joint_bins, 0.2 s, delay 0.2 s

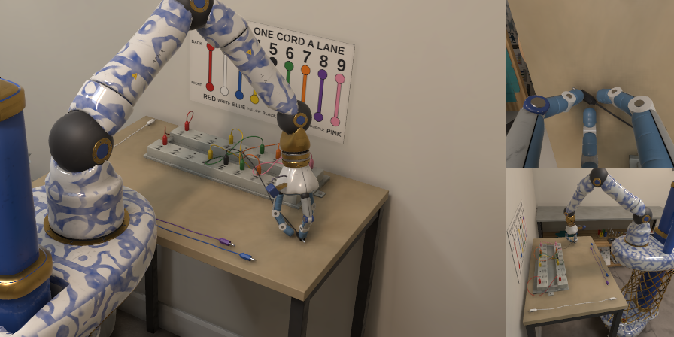R joints 7 50 -32 104 16 34 -93, 413 -289 19, -16 -20 -97, 62 74 -26, 21, tips 0 -18 146, 16 9 146, -16 9 146. Torso joints 527. Base. Camera -867 -802 940, 78 39 -49, 47 -88 5

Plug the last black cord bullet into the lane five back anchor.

107 146 112 120 118 138 150 28 128 127 128 126 127 128 130 127 128 128 128 128 128
